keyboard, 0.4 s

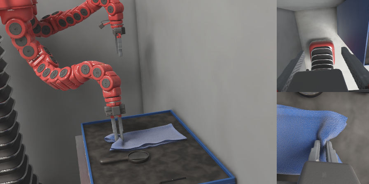R -125 609 1308, 8 96 -26, -97 1 -24, 12. L -131 353 1843, 0 100 0, 22 0 -98, 80. Camera 638, -2 30 95, 100 7 0

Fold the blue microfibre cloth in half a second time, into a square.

R> d28 r43 w8 k1 q1 l5 x5
